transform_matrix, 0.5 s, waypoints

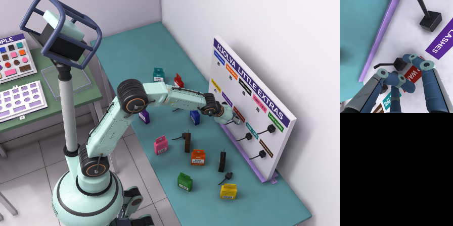R 634 -51 988, 61 1 -79, 79 0 61, 40, tips 0 28 102, 26 10 149, -26 10 149. Base. Camera -35 -839 2231, 26 59 -76, 91 -42 -2
matrix: -0.008 0.789 0.615 0.634 1.000 0.002 0.009 -0.051 0.006 0.615 -0.789 0.988; gripper: 0.040; thumb: 0.000 0.028 0.102; index: 0.026 0.010 0.149; middle: -0.026 0.010 0.149
base: 0.000 0.000 0.000

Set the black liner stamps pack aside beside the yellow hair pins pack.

matrix: -0.007 0.789 0.614 0.634 1.000 -0.002 0.014 -0.051 0.012 0.614 -0.789 0.988; thumb: 0.000 0.029 0.102; index: 0.024 0.014 0.147; middle: -0.025 0.014 0.147
